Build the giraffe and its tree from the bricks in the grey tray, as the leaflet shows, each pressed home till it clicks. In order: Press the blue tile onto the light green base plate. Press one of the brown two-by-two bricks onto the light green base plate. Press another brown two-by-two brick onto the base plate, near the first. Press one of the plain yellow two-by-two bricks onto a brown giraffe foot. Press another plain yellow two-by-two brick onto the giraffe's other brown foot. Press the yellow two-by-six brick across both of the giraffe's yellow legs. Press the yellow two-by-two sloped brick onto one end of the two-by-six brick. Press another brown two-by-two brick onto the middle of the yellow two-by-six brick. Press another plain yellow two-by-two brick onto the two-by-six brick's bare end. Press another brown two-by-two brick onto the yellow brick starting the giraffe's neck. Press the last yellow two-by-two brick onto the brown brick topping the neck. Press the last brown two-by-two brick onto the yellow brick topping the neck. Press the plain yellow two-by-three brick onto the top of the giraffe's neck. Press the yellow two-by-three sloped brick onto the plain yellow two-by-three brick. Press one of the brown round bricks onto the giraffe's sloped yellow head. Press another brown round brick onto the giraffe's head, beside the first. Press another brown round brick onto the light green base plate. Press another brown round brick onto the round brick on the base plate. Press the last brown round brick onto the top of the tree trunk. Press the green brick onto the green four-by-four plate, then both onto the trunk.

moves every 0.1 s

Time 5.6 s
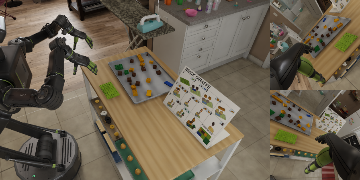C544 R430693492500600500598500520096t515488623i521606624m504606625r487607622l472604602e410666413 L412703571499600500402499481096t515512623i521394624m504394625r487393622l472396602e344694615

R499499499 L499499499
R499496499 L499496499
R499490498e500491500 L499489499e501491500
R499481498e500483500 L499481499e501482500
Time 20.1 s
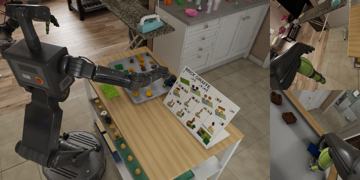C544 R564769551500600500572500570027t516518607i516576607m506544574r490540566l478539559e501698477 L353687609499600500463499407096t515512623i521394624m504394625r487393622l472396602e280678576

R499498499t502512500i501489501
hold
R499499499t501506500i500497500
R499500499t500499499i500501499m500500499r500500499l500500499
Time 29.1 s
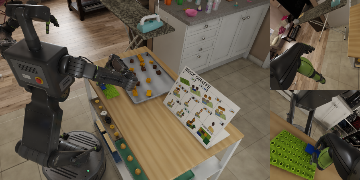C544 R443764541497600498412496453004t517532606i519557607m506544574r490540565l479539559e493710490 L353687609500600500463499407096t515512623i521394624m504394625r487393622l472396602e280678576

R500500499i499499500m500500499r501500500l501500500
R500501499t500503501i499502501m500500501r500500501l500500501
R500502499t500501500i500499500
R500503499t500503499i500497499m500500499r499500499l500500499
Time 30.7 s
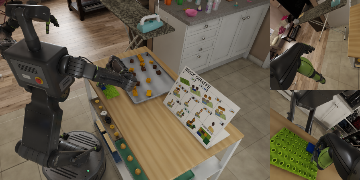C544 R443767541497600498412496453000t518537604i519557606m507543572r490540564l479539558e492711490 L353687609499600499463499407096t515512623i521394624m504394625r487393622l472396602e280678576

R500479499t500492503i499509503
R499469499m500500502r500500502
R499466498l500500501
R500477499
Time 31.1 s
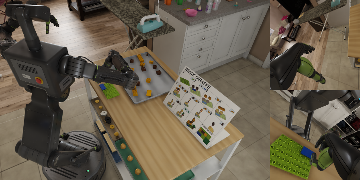C544 R442755541497600498412496453008t518531607i518564608m507543574r490540566l479539559e495707490 L353686609500600500463499407096t515512623i521394624m504394625r487393622l472396602e280678576

hold
hold
hold
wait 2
Rt500499501i499501502
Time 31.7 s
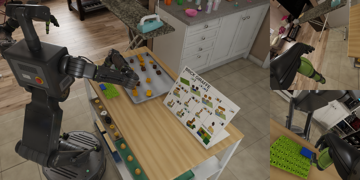C544 R443754541497600498412496453008t518531607i518564608m507543574r490540566l479539560e495707490 L353687609500600499463499407096t515512623i521394624m504394625r487393622l472396602e280678576

Rt500492509i499509511m499501512
R500499499t501478517i500525517m498510532
Rt500469516i504535513m499539546
Rt498469507i504528504m501559536
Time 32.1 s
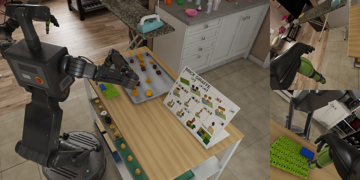C544 R443754541497600498412496453047t518510624i518590626m505555608r490540566l479539560e495707490 L353687609500600500463499407096t515512623i521394624m504394625r487393622l472396602e280678576

Rt498479500i506513500m502544517
Rt498489498i504506499m501524502
Rt499495499m500511500
hold
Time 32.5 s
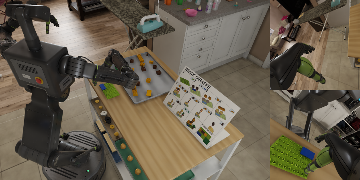C544 R443754541497600498412496453096t515488623i524605625m506604626r490540566l479539560e495707490 L353687609500600500463499407096t515512623i521394624m504394625r487393622l472396602e280678576

Rm500504500
R504498505500501500500t500512502i500488501m500489500
R512497516500502500500t499511502
R521496527500508500500t499514501i500489500m500489500
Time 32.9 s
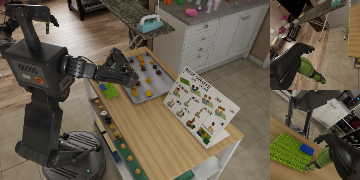C544 R446753546496600498410496456081t515498625i524593626m506596626r490540566l479539560e495706492 L353687609500600500463499407096t515512623i521394624m504394625r487393622l472396602e280678576

R529496537500520500500t500509499i500491499m500489499e501492510
R532496541501529499500t500508499i500490499m500489499
R531496538501532499500t500509500i500489500m500488500
R528497534501533499500t500512500i500494500m500489500
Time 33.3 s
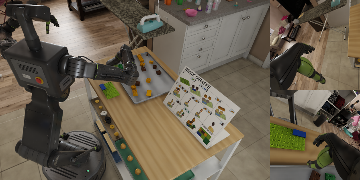C544 R460752564496600499400496497056t515510625i524581625m506582625r490540566l479539560e495704495 L353687609499600499463499407096t515512623i521394624m504394625r487393622l472396602e280678576

R527497532501534499500i500495500m500495500
R526497529501534499500t500502500i500496500m500496500
R526497527501534499500i500499500m501500500
R526497524501534499500t500503500i500498500m500497500r500501499l500500499
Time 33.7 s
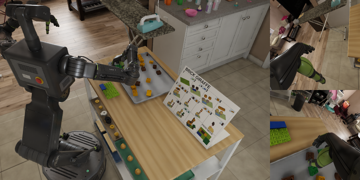C544 R471751577497600501412497547047t515515625i524577625m506577625r490540566l479539560e496703494 L353687609500600500463499407096t515512623i521394624m504394625r487393622l472396602e280678576

R527497521500534499500t500503500m500499500l501500500
R528498518500534499500t500504499i500497500m500498500r500500499
R530498515501534499500t500500499i500499500m500500501r500500501e505494492
R530498512501534499500t500499500
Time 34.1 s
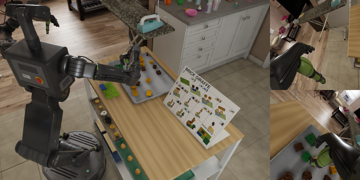C544 R484751585498600501446498584042t515519624i524575625m506576626r490540566l479539560e497702491 L353686609500600500463499407096t515512623i521394624m504394625r487393622l472396602e279678576

R531497510501534499500
R531499508500534499500m500500499
R532499506500534499500
R533498504500534499500
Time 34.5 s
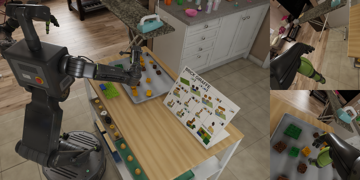C544 R499750589499600501495499600043t515517624i524575625m506576625r490540566l479539560e498700489 L353687609499600500463499407096t515512623i521394624m504394625r487393622l472396602e279678576

R534498501500534499500
R535499498501534499500
R536499496500534499500
R537499494500534499500
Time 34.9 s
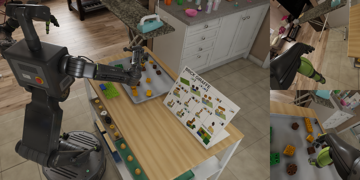C544 R515750589500600501545500589043t515517624i524575625m506576625r490540566l479539560e498700489 L353687609499600500463499407096t515512623i521394624m504394625r487393622l472396602e279678576

R538499492500534499500
R541500491500534499500
R544500490500534499500e496498516
R546500490500532499500e495496520
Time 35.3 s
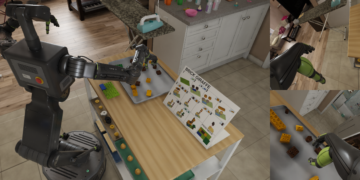C544 R534751585500600500583500556043t515517624i524575625m506576625r490540566l479539560e497700494 L353687609499600500463499407096t515512623i521394624m504394625r487393622l472396602e279678576

R546502490499528500500e492495524
R537504491499520500500
R523506494500510499500
R511506497
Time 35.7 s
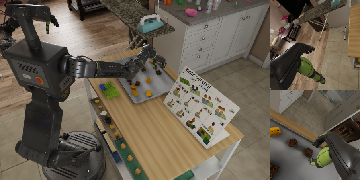C544 R548754582499600500594501534043t515517624i524575625m506576625r490540566l479539560e494699502 L353687609499600500463499407096t515512623i521394624m504394625r487393622l472396602e280678576

R503502498
hold
hold
hold
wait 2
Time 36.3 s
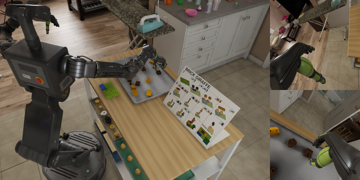C544 R548754582500600500594500534043t515517624i524575625m506576625r490540566l479539560e494699503 L353687609499600500463499407096t515512623i521394624m504394625r487393622l472396602e279678576

R498499499
hold
hold
hold
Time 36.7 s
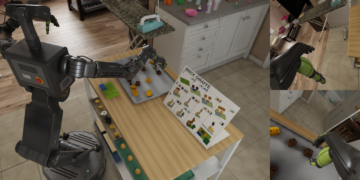C544 R548754582500600500594500534043t515517624i524575625m506576625r490540566l479539560e494699502 L353687609499600500463499407096t515512623i521394624m504394625r487393622l472396602e279678576

R500506499
R501513499
R501515500
R500514499t500506500i500494500m500495500
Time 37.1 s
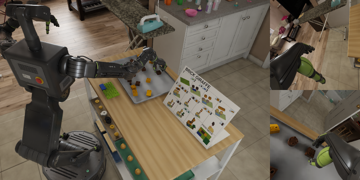C544 R549760582500600500594500534043t515518624i524575625m506576625r490540566l479539560e493701504 L353687609499600500463499407096t515512623i521394624m504394625r487393622l472396602e279678576

R499511499t500512500i500488500m500489500
R499506499t500512500i500488500m500489500
Rt500503500i500499500m500499500r500500499
Rt501514496i499495498m500496498r500500498l500500498
